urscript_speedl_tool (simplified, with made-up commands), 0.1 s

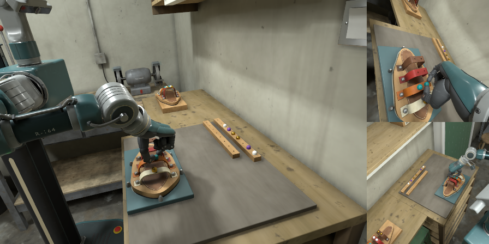R -99 334 509, 1 100 0, 53 -1 85, 5, tips 18 32 107, 18 58 109, 6 45 63, -10 43 57, -22 41 51. Base. Camera 415, -3 41 91, 100 8 0

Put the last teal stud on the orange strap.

speedl(in_tool([-0.001, -0.001, -0.018, 0.00, 0.00, 0.00]), a=5)
rq_move(255)
set_thumb([-0.001, 0.031, -0.005])
set_index([0.000, -0.011, -0.005])
set_middle([0.000, -0.005, 0.055])
set_ring([0.000, -0.016, 0.045])
set_little([0.004, -0.010, 0.046])
set_base([0.000, 0.000, 0.00])
